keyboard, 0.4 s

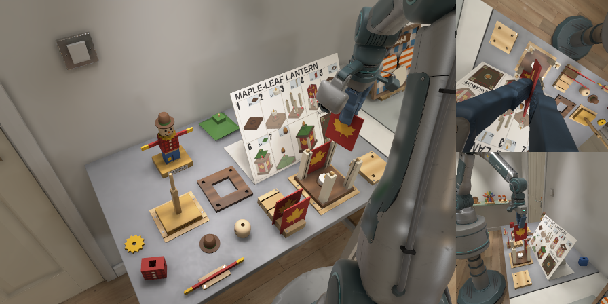R 306 577 660, 0 100 0, -72 0 -69, 2. Base. Camera 852, 0 73 68, 100 1 0

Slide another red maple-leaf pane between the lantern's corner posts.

> d23 f14 w15 e11 x2
